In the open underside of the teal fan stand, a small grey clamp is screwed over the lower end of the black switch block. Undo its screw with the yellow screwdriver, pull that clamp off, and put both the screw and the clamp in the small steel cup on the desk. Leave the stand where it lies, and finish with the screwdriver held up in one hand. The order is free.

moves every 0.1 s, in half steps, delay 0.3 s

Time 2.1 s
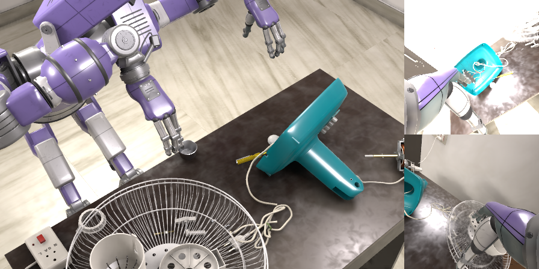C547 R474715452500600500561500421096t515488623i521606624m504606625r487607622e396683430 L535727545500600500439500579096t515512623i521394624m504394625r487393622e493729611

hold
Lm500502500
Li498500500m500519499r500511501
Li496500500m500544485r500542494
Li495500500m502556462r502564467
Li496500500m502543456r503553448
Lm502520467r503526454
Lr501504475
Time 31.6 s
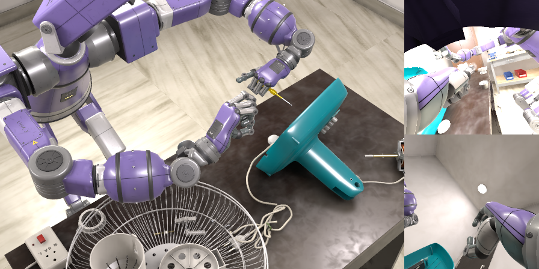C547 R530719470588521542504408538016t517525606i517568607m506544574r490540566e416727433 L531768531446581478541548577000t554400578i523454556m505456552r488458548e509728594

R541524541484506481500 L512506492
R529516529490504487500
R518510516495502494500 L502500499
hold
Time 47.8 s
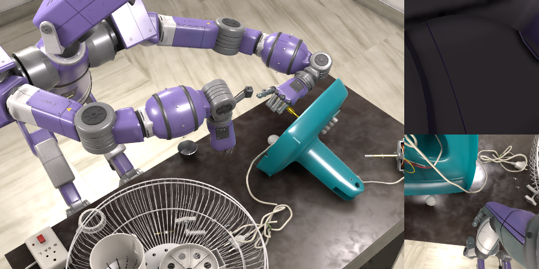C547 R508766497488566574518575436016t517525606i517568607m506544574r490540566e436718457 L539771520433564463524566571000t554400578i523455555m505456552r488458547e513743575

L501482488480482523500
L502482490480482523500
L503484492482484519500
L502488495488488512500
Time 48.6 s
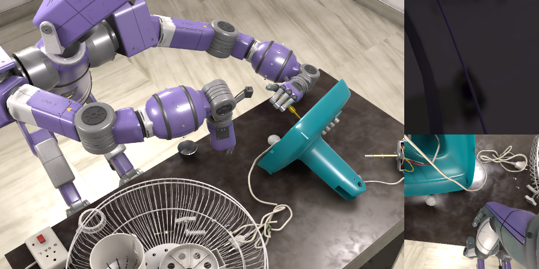C547 R508766497488566574518575436016t517525606i517568607m506544574r490540566e436718457 L539764515430532437489583554000t554400578i523455555m505456552r488458547e509749581

hold
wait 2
L500506504505506491500
L499512507511512482500
L499514507516514477500
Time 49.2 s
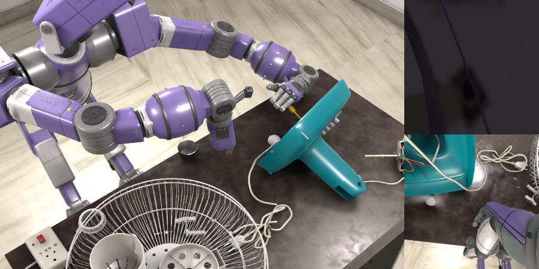C547 R508766497488566574518575436016t517525606i517568607m506544574r490540566e436718457 L539764515430532436489583554000t554400578i523455555m505456552r488458547e509749581

L498514510517514479500
L499516512517514479500
L501514511515512480500
L501508506509508487500
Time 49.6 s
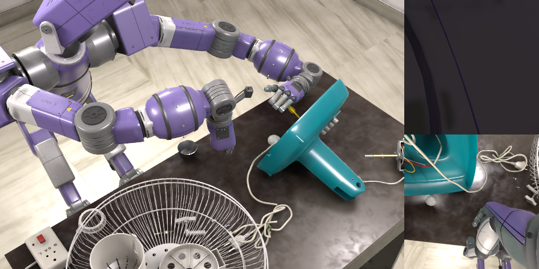C547 R508766497488566574518575436016t517525606i517568607m506544574r490540566e436718457 L539767517429547447505578563000t554400578i523455555m505456552r488458547e511747578

hold
hold
hold
hold
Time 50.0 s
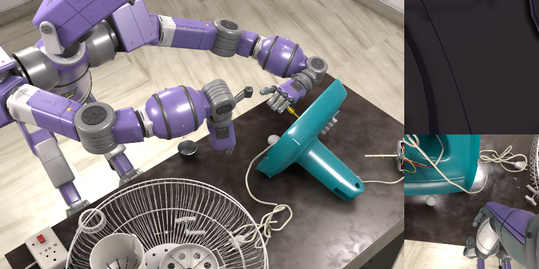C547 R508766497488566574518575436016t517525606i517568607m506544574r490540566e436718457 L539770518431558455517572567000t554400578i523455555m505456552r488458548e512745576

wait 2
Li500498500r500498498
Lm500498500r500499498
L501504502504504494500
L501508506510508489500i500499500
L502514508516512482500
L503516512520514476500r500499499
L504516514521516470500m500498500
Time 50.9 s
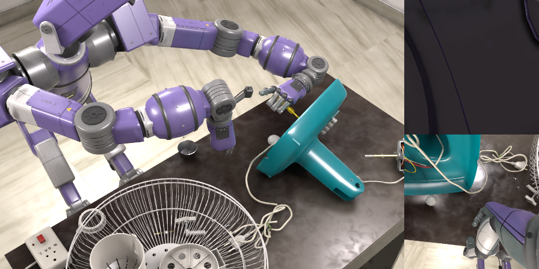C547 R508766497488566574518575436016t517525606i517568607m506544574r490540566e436718457 L539771519433563461523568570000t554400578i523455556m505456552r488458547e513744576

L504516514522516472500
L506516513524516471500
L508514512524516471500
L509512514524516471500
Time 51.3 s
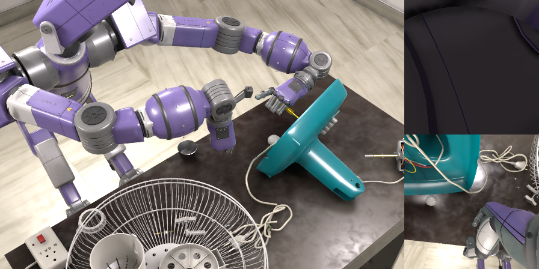C547 R508766497488566574518575436016t517525606i517568607m506544574r490540566e436718457 L540776523444581480544549575000t554400578i523455556m506456552r488458547e514740575

L509512514522514472500
L509512514522514472500
L510510513524514471500
L510508513524514471500
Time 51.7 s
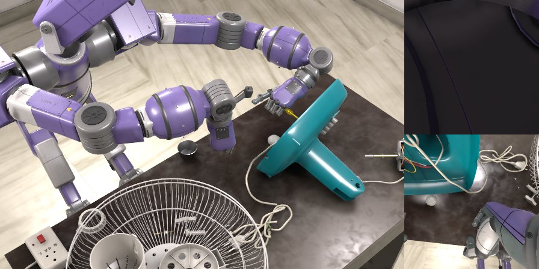C547 R508766497488566574518575436016t517525606i517568607m506544574r490540566e436718457 L542779526459591498559528576000t554400578i523455556m506456552r488458548e515737576

L510508513524514471500
L513504514523514474500
L513502514526514475500
L512498512528514476500
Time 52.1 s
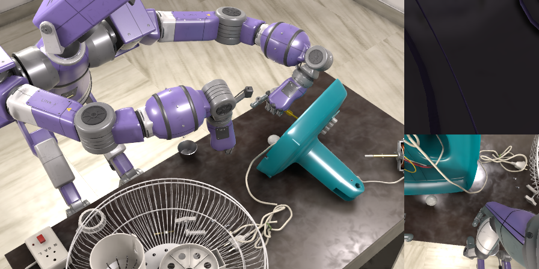C547 R508766497488566574518575436016t517525606i517568607m506544574r490540566e436718457 L545781530480596517570502572000t554400578i523455556m506456552r488458547e515733577

L512496512527514478500
L511494510527514478500
L512494512528514476500
L513494509527514477500
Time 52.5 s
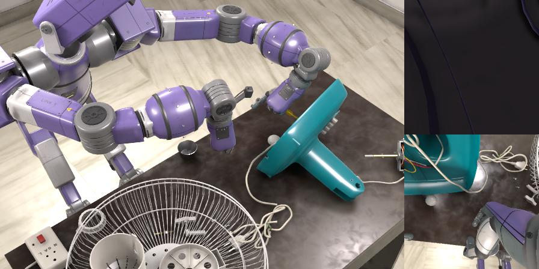C547 R508766497488566574518575436016t517525606i517568607m506544574r490540566e436718457 L549780534502592539575473560000t554400578i523454556m506456552r488458547e516732576

L513492509527514478500
L513490509527514478500
L512490508527514478500e504490489
L510492507522512481500e505488491
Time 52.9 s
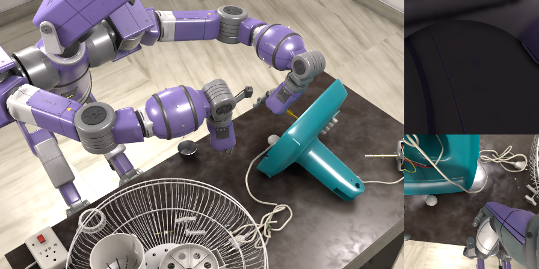C547 R508766497488566574518575436016t517525606i517568607m506544574r490540566e436718457 L552779537519582554574452547000t554400578i523454556m506456552r488458547e517731574

L506494504517508485500
L503496501
L502500499504502498500
hold
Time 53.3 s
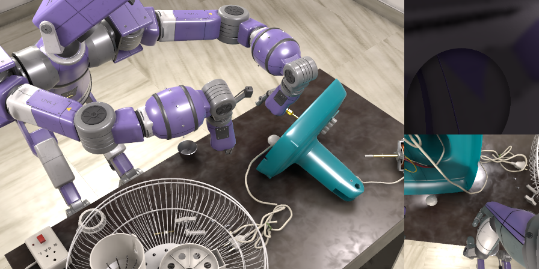C547 R508766497488566574518575436016t517525606i517568607m506544574r490540566e436717457 L555776539535569564570435532000t554400578i523454556m506456552r488458547e517730572

L500500500
L500500500
hold
hold
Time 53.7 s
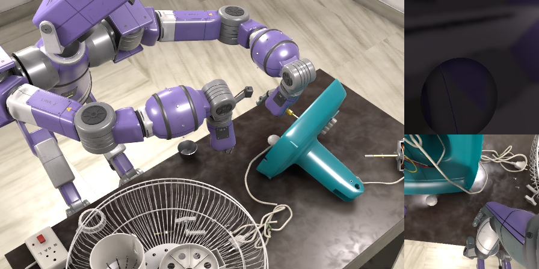C547 R508766497488566574518575436016t517525606i517568607m506544574r490540566e436717457 L555776539536568564569435530000t554400578i523454556m506456552r488458547e517730572

hold
hold
hold
L497502497495498504500
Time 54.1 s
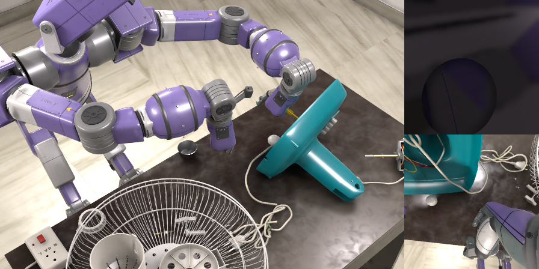C547 R508766497488566574518575436016t517525606i517568607m506544574r490540566e436717457 L555776539536567565569435530000t554400578i523454556m506456552r488458547e517730572

L496504495489494510500
L496506495487494510500
L496506495487494510500
L495506494487494510500
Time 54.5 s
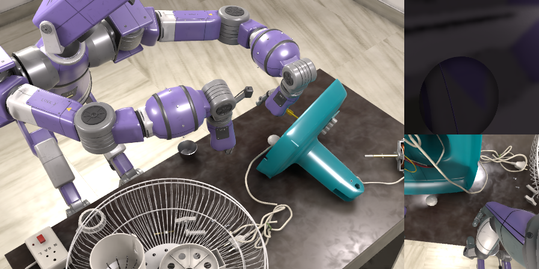C547 R508766497488566574518575436016t517525606i517568607m506544574r490540566e436717457 L555777538532571563571438534000t554400578i523454556m506456552r488458547e517730572

L497504495487494510500
L498502496492496506500
L499502498497498503500
hold
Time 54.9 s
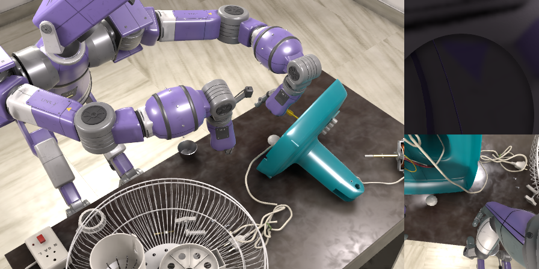C547 R508766497488566574518575436016t517525606i517568607m506544574r490540566e436717457 L553778537524579557573447543000t554400578i523454556m506456552r488458547e517730573

hold
hold
Lt502501500i500500501m499500502r500500502
Lm499499501
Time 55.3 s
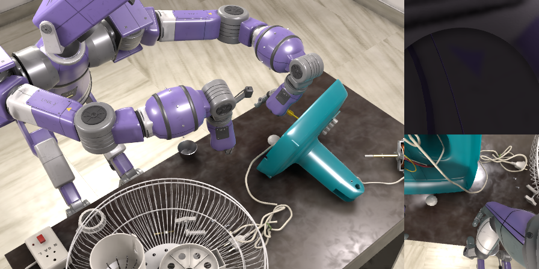C547 R508766497488566574518575436016t517525606i517568607m506544574r490540566e436717457 L553779537522580556574449544000t554400578i523454556m506456552r488458547e517730573

Li500499500r500499501
hold
Lt499500500r500499500
Li500498498m500496499r499498497
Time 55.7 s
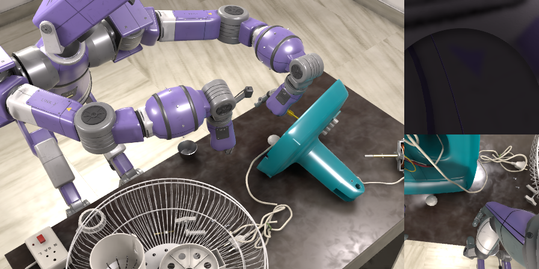C547 R508766497488566574518575436016t517525606i517568607m506544574r490540566e436717457 L553778537522580556574449544000t556401578i523454557m505456553r488458549e517730573

hold
Lt499500500
Lr500498498
hold
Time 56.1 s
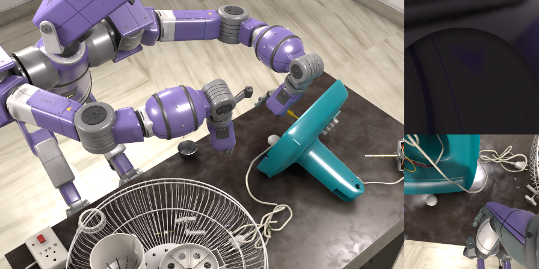C547 R508766497488566574518575436016t517525606i517568607m506544574r490540566e436717457 L553779537522580556574449544000t555400578i523454556m505456553r487458547e517730573

L499498498
L498498496
L498498496
L498498496
hold
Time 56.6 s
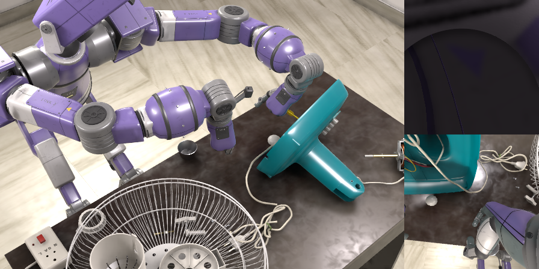C547 R508766497488566574518575436016t517525606i517568607m506544574r490540566e436717457 L553778537522580556574449544000t554400578i523454556m505456553r487458547e517730573

hold
hold
hold
hold
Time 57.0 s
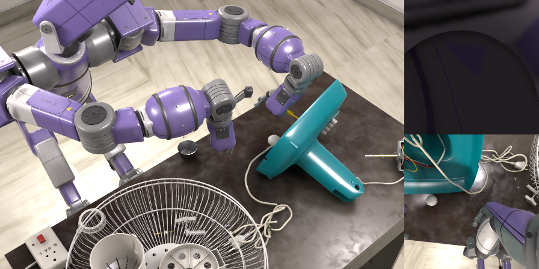C547 R508766497488566574518575436016t517525606i517568607m506544574r490540566e436717457 L553778536522580556574449544000t554400578i523454556m505456553r487458547e517730573

L500500500
L499500503
L497500503
L497498503
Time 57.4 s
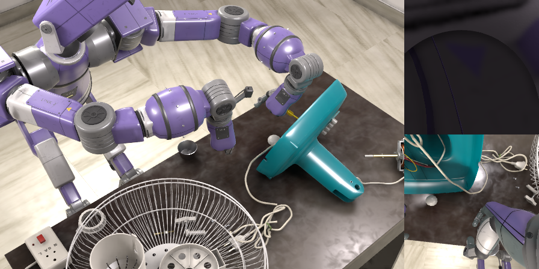C547 R508766497488566574518575436016t517525606i517568607m506544574r490540566e436717457 L553778536522580556574449544000t554400578i523454556m505456553r487458547e517730573

L496498502
L496498502
hold
hold
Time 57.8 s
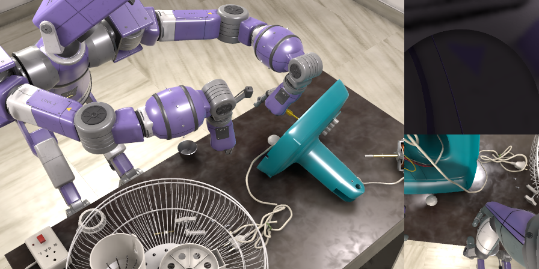C547 R508766497488566574518575436016t517525606i517568607m506544574r490540566e436717457 L552778537522580556574449544000t554400578i523454556m505456553r487458547e517730574

hold
hold
hold
L502500499
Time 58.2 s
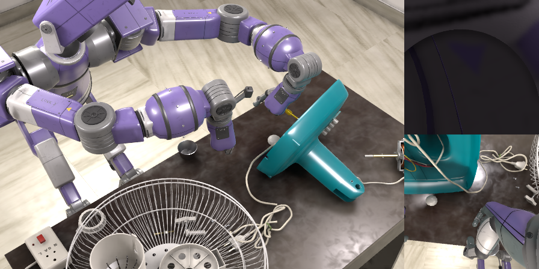C547 R508766497488566574518575436016t517525606i517568607m506544574r490540566e436717457 L552778537522580556574449544000t554400578i523454556m505456553r487458547e517730574

hold
L504500500
L504500500
L504500498
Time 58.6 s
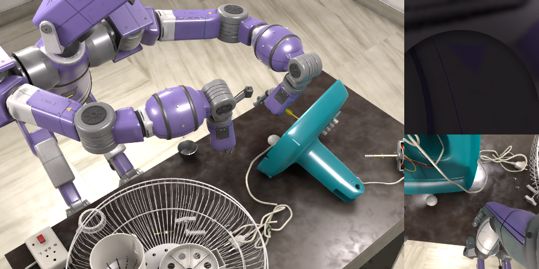C547 R508766497488566574518575436016t517525606i517568607m506544574r490540566e436717457 L552778537522580556574449544000t554400578i523454556m505456553r487458547e517730574

hold
hold
L499502498
hold
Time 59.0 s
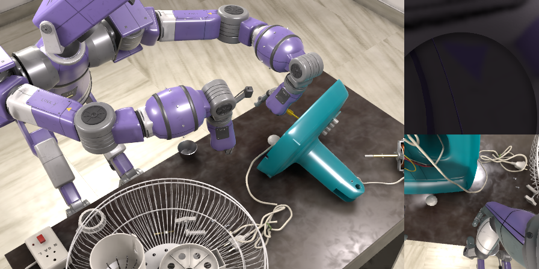C547 R508766497488566574518575436016t517525606i517568607m506544574r490540566e436717457 L553778537522580556574449544000t554400578i523454556m505456553r487458547e517730573

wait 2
L502500499
hold
L502500499
hold
L502502499
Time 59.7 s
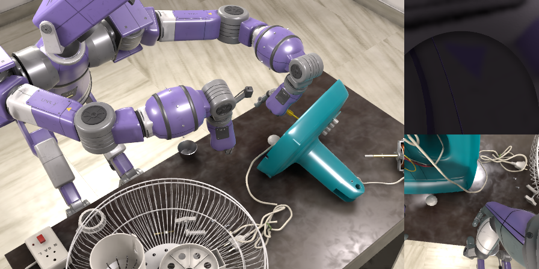C547 R508766497488566574518575436016t517525606i517568607m506544574r490540566e436717457 L553778536522580556574449544000t554400578i523454556m505456553r487458547e517730573

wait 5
L498502496495496504500
L496504495489494510500
L493504494488494512500
L493504494488494512500
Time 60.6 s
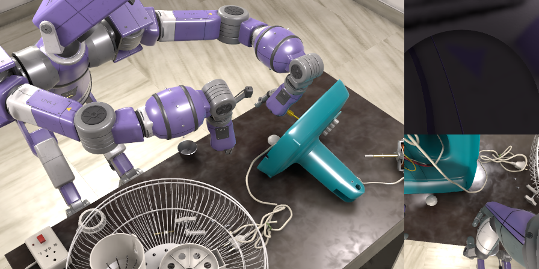C547 R508766497488566574518575436016t517525606i517568607m506544574r490540566e436717457 L553778536521581555574450546000t554400578i523454556m505456553r487458547e517730573

L495502494487494510500
L497502497489494510500
L497502497493494508500
L498502496494496505500
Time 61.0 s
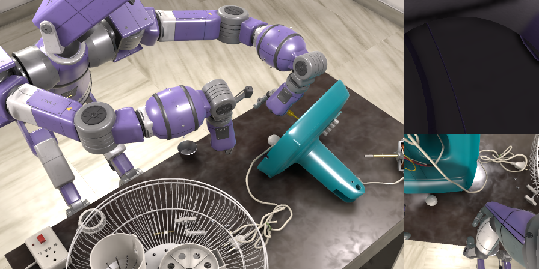C547 R508766497488566574518575436016t517525606i517568607m506544574r490540566e436717457 L551779534512587548575461553000t554400578i523454556m505456553r487458547e517731574

L501500497498500501500
L503500501504502498500
L503500501505502496500
L503500501505502496500
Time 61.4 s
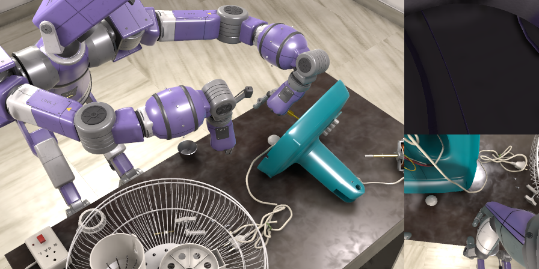C547 R508766497488566574518575436016t517525606i517568607m506544574r490540566e436717457 L551780534507589544575466556000t554400578i523454556m505456553r487458547e517731574

hold
hold
hold
hold
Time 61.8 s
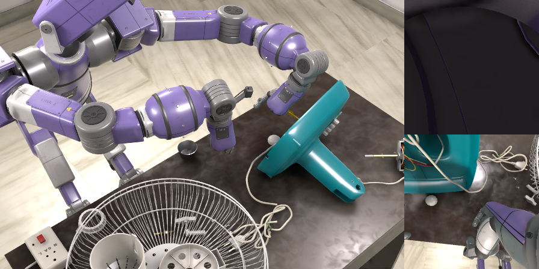C547 R508766497488566574518575436016t517525606i517568607m506544574r490540566e436717457 L551780534510588546575463554000t554400578i523454556m505456553r487458547e517731574

hold
L497502495491496509500
L493504490482490517500
L490504489477488522500
L489504490476488520500
L490502492476490520500
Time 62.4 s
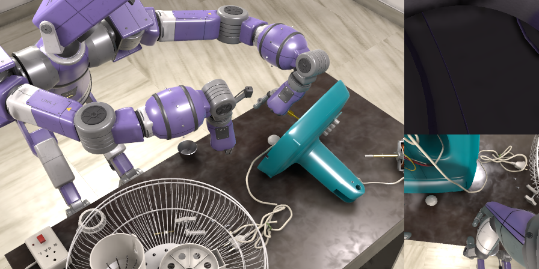C547 R508766497488566574518575436016t517525606i517568607m506544574r490540566e436717457 L550780533501592539575474561000t554400578i523454556m505456553r487458547e517731574

L491500491477490522500
L490500489480490523500
L490496489481490520500
L495498494488494512500
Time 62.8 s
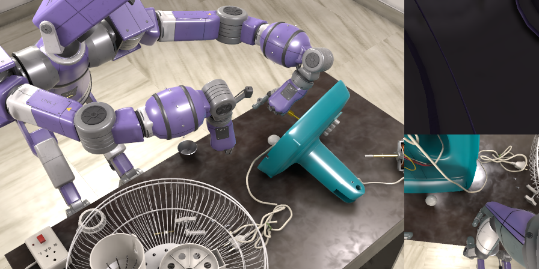C547 R508766497488566574518575436016t517525606i517568607m506544574r490540566e436717457 L547781530484596522572497569000t554400578i523454556m505456553r487458547e516733575

hold
hold
hold
hold
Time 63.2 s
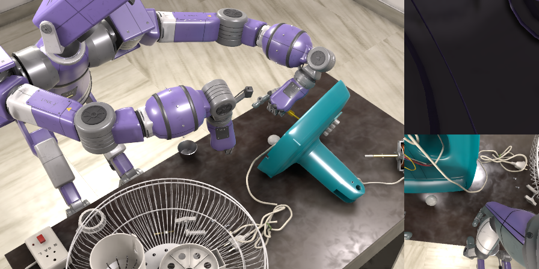C547 R508766497488566574518575436016t517525606i517568607m506544574r490540566e436717457 L546780528476596514570507571000t554400578i523454556m505456553r487458547e516734574

L497496497493496510500
L495494494488492517500
L494494492484492518500
L494494492484492518500
L494494492484492518500
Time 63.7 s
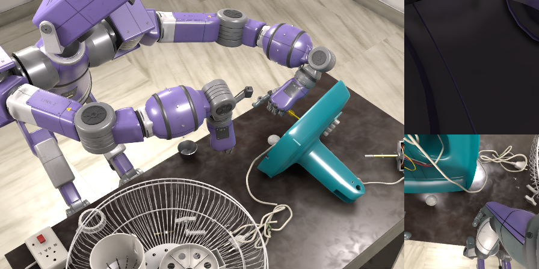C547 R508766497488566574518575436016t517525606i517568607m506544574r490540566e436717457 L545779527468595507566516573000t554400578i523454556m505456553r487458547e516734574

L494494492486492517500
L496496495490494511500
hold
hold
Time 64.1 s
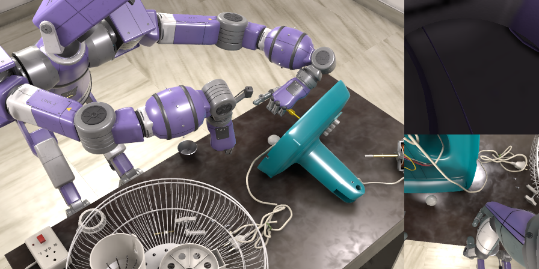C547 R508766497488566574518575436016t517525606i517568607m506544574r490540566e436717457 L543778525457590495559533574000t554400578i523454556m505456553r487458547e516737572

hold
hold
L503504507511506490500
L504508514519512480500
L507508515522514477500
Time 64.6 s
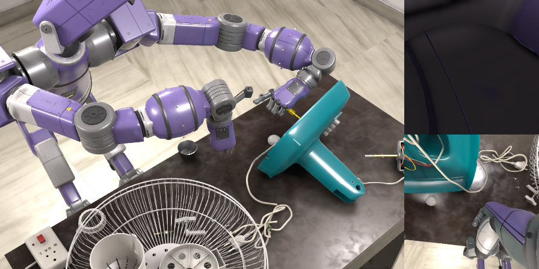C547 R508766497488566574518575436016t517525606i517568607m506544574r490540566e436717457 L543778525456590494558533574000t554400578i523454556m505456553r487458547e516737573

L509508515524514476500
L510506513523512474500
L510504513521512475500
L512500512522514477500
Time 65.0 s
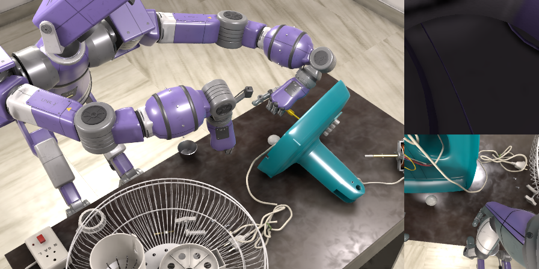C547 R508766497488566574518575436016t517525606i517568607m506544574r490540566e436717457 L545780529471595512569512572000t554400578i523454556m505456553r487458547e516734573

L512500512524512480500
L507500506515508489500
L503500501506504495500
hold
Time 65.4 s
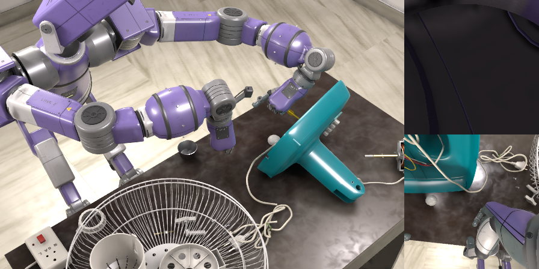C547 R508766497488566574518575436016t517525606i517568607m506544574r490540566e436717457 L549780532491595531575486564000t554400578i523454556m505456553r487458547e517732574

hold
hold
L503498501
hold
L503500501
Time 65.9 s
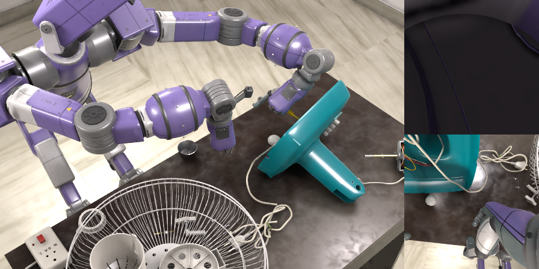C547 R508766497488566574518575436016t517525606i517568607m506544574r490540566e436717457 L549780532492594533576484563000t554400578i523454556m505456553r487458547e517732573

L502500499
hold
hold
L500502500
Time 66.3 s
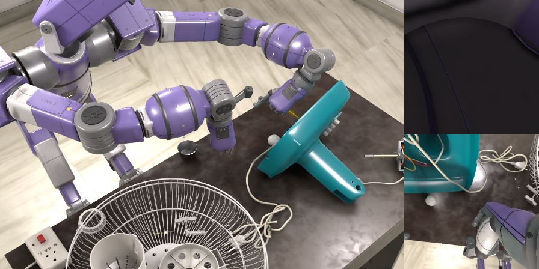C547 R508766497488566574518575436016t517525606i517568607m506544574r490540566e436717457 L549780532492594533576485563000t554400578i523454556m505456553r487458547e517732573

hold
L501502497
hold
L502500499
hold
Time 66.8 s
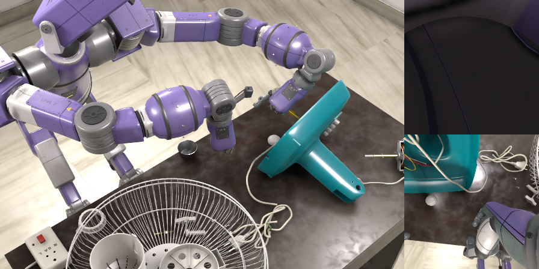C547 R508766497488566574518575436016t517525606i517568607m506544574r490540566e436717457 L549780532492594532576485563000t554400578i523454556m505456553r487458547e517732573

hold
hold
L501500497
hold
L500500500
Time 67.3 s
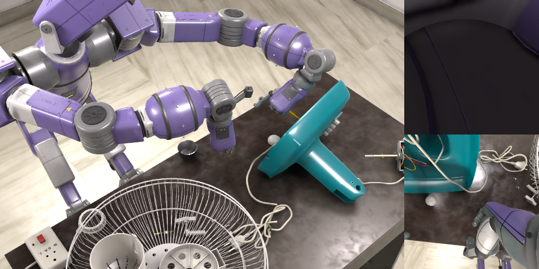C547 R508766497488566574518575436016t517525606i517568607m506544574r490540566e436717457 L550780532492594533576485563000t554400578i523454556m505456553r487458547e517732572

hold
hold
L497500497495496504500
L495500494489494510500
L494500492483490517500
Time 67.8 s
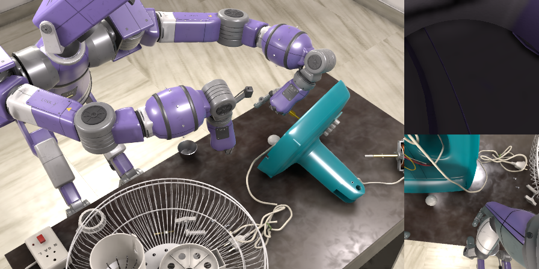C547 R508766497488566574518575436016t517525606i517568607m506544574r490540566e436717457 L550780532492594533576485563000t554400578i523454556m505456553r487458547e517732572

L490498489479488521500
L490496487476486524500
L490496487477486526500
L490494487479486525500
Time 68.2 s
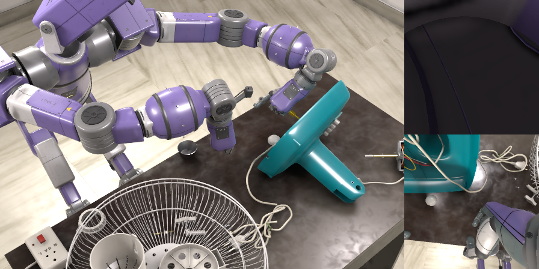C547 R508766497488566574518575436016t517525606i517568607m506544574r490540566e436717457 L548780530482596523573497568000t554400578i523454556m505456553r487458547e517734572

L490492487479486525500
L489490485477486526500
L491492485479486525500
L491490486478486523500
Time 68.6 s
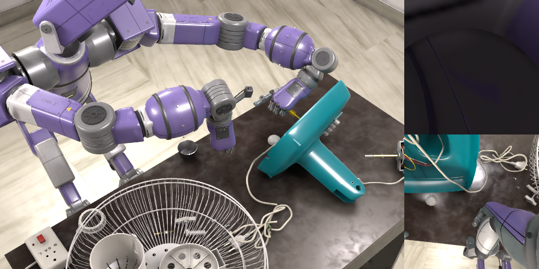C547 R508766497488566574518575436016t517525606i517568607m506544574r490540566e436717457 L545779527464593505564521574000t554400578i523454556m505456552r487458547e516736571

L492490488479484525500
L494488487479484525500
L495486485479484525500
L496486486477484526500
